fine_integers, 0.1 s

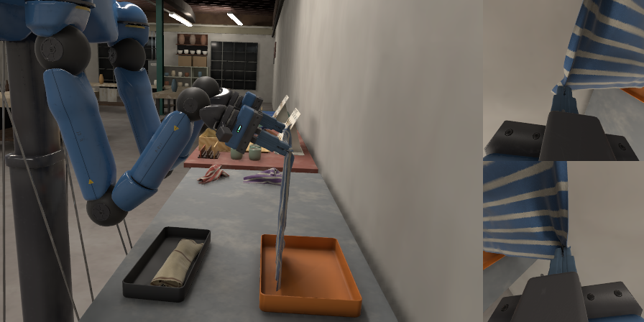R 571 -209 1165, 91 0 -41, 41 1 91, 3. L 570 -13 1185, 91 0 -41, -41 0 -91, 2. Base. Camera 525 -1134 1342, -5 97 -22, 100 6 4
57101,-20925,116541,15057,15156,9798,291,57004,-1264,118516,-15063,15123,-9799,155,0,0,0

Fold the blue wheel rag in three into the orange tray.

56774,-20985,116314,15140,15202,9781,570,56630,-1191,118291,-15093,15190,-9715,0,4,9,2
